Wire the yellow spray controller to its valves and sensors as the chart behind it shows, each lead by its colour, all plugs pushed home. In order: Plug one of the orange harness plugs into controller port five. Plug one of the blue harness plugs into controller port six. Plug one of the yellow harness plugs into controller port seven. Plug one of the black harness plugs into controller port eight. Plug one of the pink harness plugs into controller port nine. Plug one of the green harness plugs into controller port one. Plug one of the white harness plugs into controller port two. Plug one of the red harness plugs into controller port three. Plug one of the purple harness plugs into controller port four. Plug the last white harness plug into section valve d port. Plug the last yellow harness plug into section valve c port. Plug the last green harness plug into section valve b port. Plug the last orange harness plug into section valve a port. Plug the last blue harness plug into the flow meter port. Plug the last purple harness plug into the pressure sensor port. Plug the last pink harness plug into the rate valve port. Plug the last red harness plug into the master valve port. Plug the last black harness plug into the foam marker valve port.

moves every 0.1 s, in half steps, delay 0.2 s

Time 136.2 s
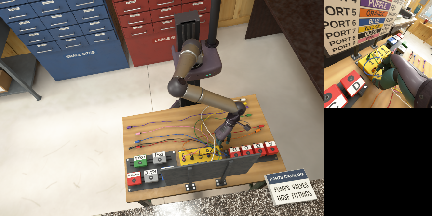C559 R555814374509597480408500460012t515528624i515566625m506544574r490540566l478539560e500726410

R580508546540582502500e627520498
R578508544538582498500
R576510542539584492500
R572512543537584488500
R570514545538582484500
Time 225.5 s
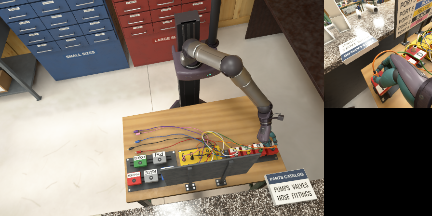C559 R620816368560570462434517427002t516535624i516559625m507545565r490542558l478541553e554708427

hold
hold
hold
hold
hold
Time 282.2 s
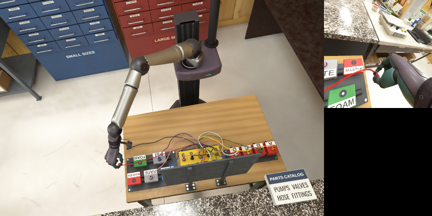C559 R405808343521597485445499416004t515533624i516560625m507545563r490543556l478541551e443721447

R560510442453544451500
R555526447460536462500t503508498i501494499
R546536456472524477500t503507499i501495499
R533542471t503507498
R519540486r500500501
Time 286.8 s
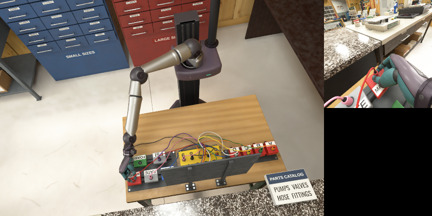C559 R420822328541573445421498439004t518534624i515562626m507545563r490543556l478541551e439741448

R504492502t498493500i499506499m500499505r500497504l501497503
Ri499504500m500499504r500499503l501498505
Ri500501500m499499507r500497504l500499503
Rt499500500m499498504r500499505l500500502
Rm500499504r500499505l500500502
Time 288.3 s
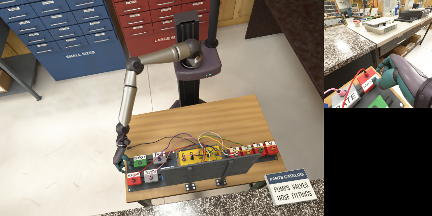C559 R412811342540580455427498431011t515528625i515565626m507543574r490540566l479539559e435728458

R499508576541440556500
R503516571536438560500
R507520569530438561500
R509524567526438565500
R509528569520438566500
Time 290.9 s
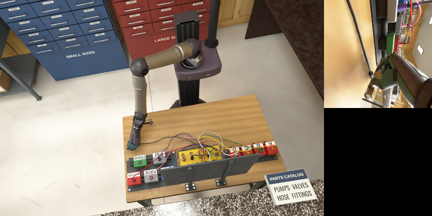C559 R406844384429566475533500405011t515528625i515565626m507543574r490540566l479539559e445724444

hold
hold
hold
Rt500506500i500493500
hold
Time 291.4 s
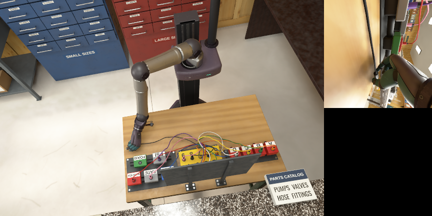C559 R405847385427564475532500405011t515528625i515565626m507543574r490540566l479539559e444726443

Rt500506500i501492500
Rt500506500i501491499
Rt500504499i501493498
Rt501509497i502488496m500500498r500500498l500501498
Rt502515494i503484493m500500497r500500497l501500497
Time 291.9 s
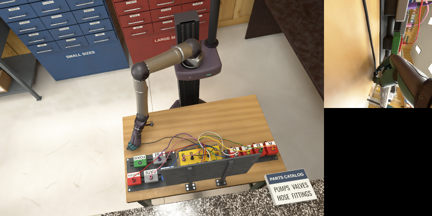C559 R405847384427564475532500405004t515533625i515560627m506543574r490540566l479539559e444726444

Ri503484494m500500497l501500497
R502500502t502517495i503483494m500500497r500500497l501500498
Rt502516495m500500497r500500497l500500498
Rm500500497l500500498
Rm500500497r500500497l500500498
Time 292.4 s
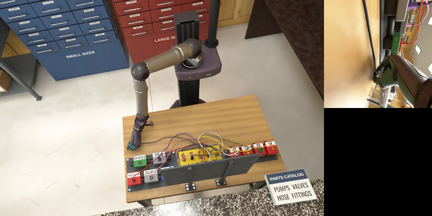C559 R405847384427564475532500405003t515533624i516559626m507544570r490540562l479539556e444726444

hold
Rm500500497r500501497l500501498
hold
R502488500502502496500m500500497l500501498
R502468496503508488500r499501498
R505444486507518475500t502513496i503486495m500501498l500501499
R508424477510532457500t501509498i501490497r499501499
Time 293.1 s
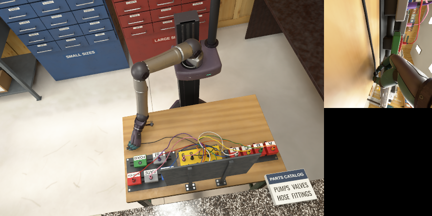C559 R405846384428566477531500405003t515533624i516559626m507544564r490541557l479541552e444725444

R513420469512542443500t501508498i501492497r500501500
R515422465508546435500m500500501l500500501
R518430464505548430500t502511497i502490497
R515438465501548430500t502509498i501492498
R515444465495550429500
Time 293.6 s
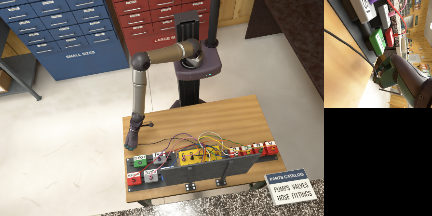C559 R408833379453588497505499400004t515533625i516559626m507545564r490542557l478541552e447710449

R515450465491550429500r500500501
R515452465485548430500t501509497i501490497
R517456468481548432500i501491497
R519460468476548433500i502490497
R521464468472548435500m500500501
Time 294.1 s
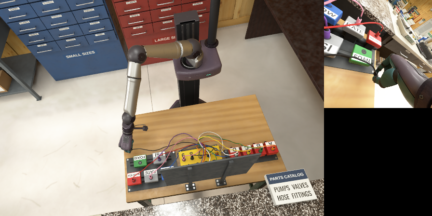C559 R413824372500600498471498404004t516533625i516559626m507545564r490542558l478541552e441710458

R523466466468548437500i501491498
R528470463462548438500
R532474459459548444500
R539480454457546448500i502490497
R539494456464538458500t501511497i502489496m500500499
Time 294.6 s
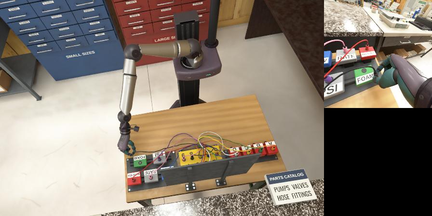C559 R419817363537588471440498420004t515533624i515559627m507545565r490542558l478541552e433718469

R536512459475526471500t501509498i502490497
R525526470485514486500i501491497
R518534482
R509530493m500500501
hold
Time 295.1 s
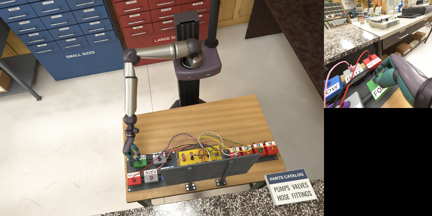C559 R426819355546573450427499432004t515533625i516559626m507545564r490542558l478541552e429733474

hold
hold
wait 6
R502506502
R504512504500500504500
R504514504
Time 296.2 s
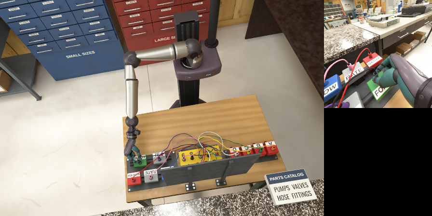C559 R426821354545573449427498432004t515533625i516559626m507545565r490542558l478541552e428736474

R502512504
R502510502
R502510502
R502510502
R502508502
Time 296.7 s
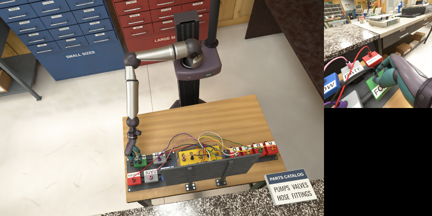C559 R426824355544574449427497432004t515533625i516559626m507545565r490542558l478541552e428739474

Rt500510497
Rt500512497i502490497m500500499
R504504502t500513496i502488496r500501499l501500499
Rt500514496i502487496m500500498
Rt500515495i502485495
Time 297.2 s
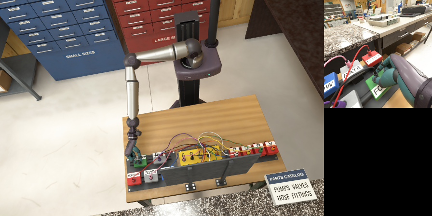C559 R426825355544574449427497432004t516533625i516559626m507545565r490542558l478541552e428740474

Rt500517494i502484494r500500499
R504504502t501524491i504476490
R504508502t502531486i506469485
R504512504t502532486i506468484
R504514504l500501500
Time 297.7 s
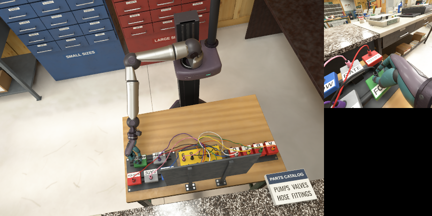C559 R426825355544574449427497432003t516534624i516558626m507545563r490543556l479541551e428740474

R504518504
R506520505
R506522505
R506524503
R506524503
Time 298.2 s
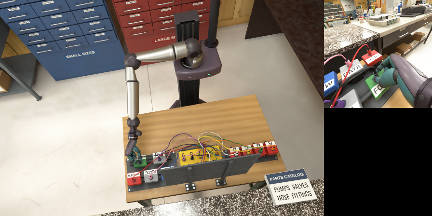C559 R426826355544573448427496432002t516535624i517558626m507545563r490543556l478542551e428742475

hold
hold
hold
R506508503t500516494i502482493
R504500504t499500500i500499500
R504498504t500498500i500502500
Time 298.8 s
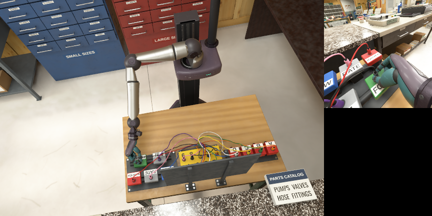C559 R426827355544573448426496432002t517535624i517559626m507545563r490543556l478542551e428743475

R504496504t500496500i500504500
R504494502t499491500i499509499m500500502r500499502l500499501
Ri499508498m500499505r500498504l500500503
Rt499496500i499505499m500500506r500499503l500499504
Ri499500500m499500506r500499506l501497504
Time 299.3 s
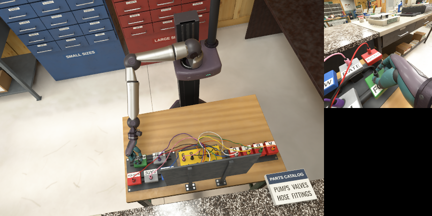C559 R426827355544574449427497432012t516528624i516566626m507544564r490542557l478542552e428741475

Rm499500506r500499505l501498505
Ri500498500m500499504
R497494508m500500503r500500502
R488486517r500500502l500500502
R475472530
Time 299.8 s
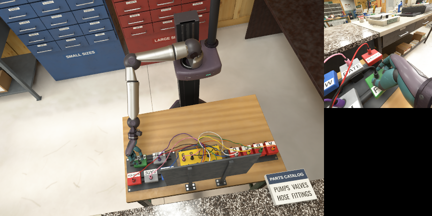C559 R426827355544574449427497432015t516526624i515568626m506543573r490540564l479539558e428741475

R464456543
R461444550
R467440553502500502500
R482434563504500504500
R496426580509500509500
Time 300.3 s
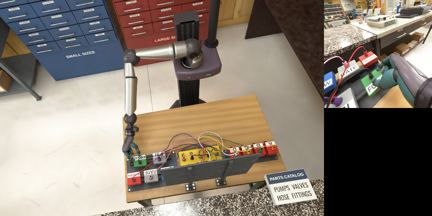C559 R421820362544574449426497432015t516526624i515568626m506544574r490540566l479539560e427734482

R508418601513500511500
R519414614517500514500
R526418619519500516500
R532420620519500516500
R535426618519500516500
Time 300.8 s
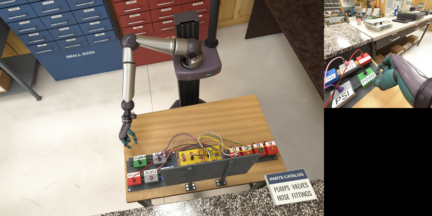C559 R420805379539580454426497432015t516526624i515568626m506544574r490540566l479539560e433710493

R537430616517500514500
R534440604513500511500
R530452585
R522468558
R513482531
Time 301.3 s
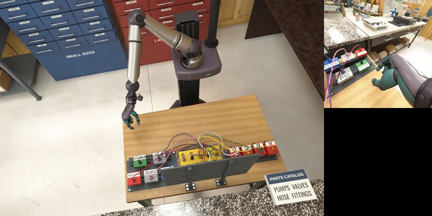C559 R426792402530588463426497433015t516526624i515568626m506544574r490540566l479539560e448687505

hold
hold
hold
hold
hold
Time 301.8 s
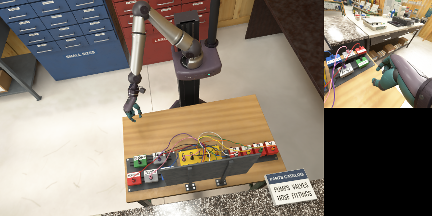C559 R428789407529589464427497432015t516526624i515568626m506544574r490540566l479539560e450685509

hold
hold
hold
hold
hold
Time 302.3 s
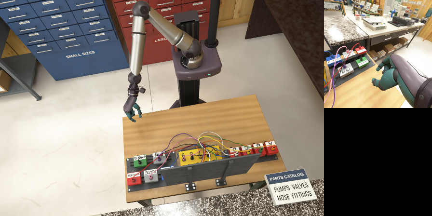C559 R428789407529589464427497432015t516526624i515568626m506544574r490540566l479539560e450685509

hold
hold
hold
hold
hold
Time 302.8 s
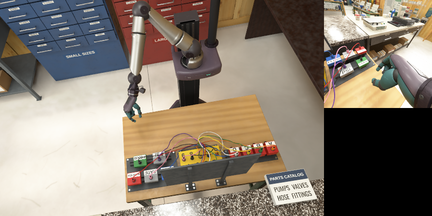C559 R428789407529589464427497432015t516526624i515568626m506544574r490540566l479539560e450685509

done
